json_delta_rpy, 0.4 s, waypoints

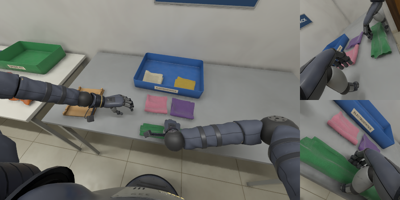R 396 -29 18, 2 0 -100, 100 2 2, 62, tips 15 9 125, 21 87 125, 4 86 125, -13 83 122, -28 83 109. L 462 208 67, 15 -34 -93, -38 85 -37, 50, tips 15 -15 124, 21 -79 125, 4 -79 125, -13 -79 122, -28 -81 109. Base. Head 10 52. Camera 124 13 640, 60 11 -79, 17 -98 0

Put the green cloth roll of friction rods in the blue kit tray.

{"right": {"position": {"x": -11.9, "y": 0.0, "z": -0.9}, "rotation": {"roll": 0.0, "pitch": 0.2, "yaw": 0.0}, "grip": 0.62, "thumb": {"thumb_x": 0.0, "thumb_y": 0.7, "thumb_z": 0.0}, "index": {"index_x": 0.0, "index_y": -2.0, "index_z": 0.0}, "middle": {"middle_x": 0.0, "middle_y": -1.0, "middle_z": 0.0}, "ring": {"ring_x": 0.1, "ring_y": -2.2, "ring_z": -0.1}, "little": {"little_x": 0.0, "little_y": -1.0, "little_z": 0.0}}, "left": {"position": {"x": 0.0, "y": -0.2, "z": 0.1}, "thumb": {"thumb_x": 0.2, "thumb_y": 0.3, "thumb_z": 0.0}, "index": {"index_x": 0.0, "index_y": -0.2, "index_z": 0.0}, "middle": {"middle_x": 0.0, "middle_y": -0.1, "middle_z": 0.0}, "ring": {"ring_x": 0.0, "ring_y": -0.2, "ring_z": 0.0}, "little": {"little_x": 0.0, "little_y": -0.2, "little_z": 0.0}}, "base": {"forward": 0.1, "left": 0.0, "turn_left": 0.0}, "head": {"pan": 0.1, "tilt": 0.0}}
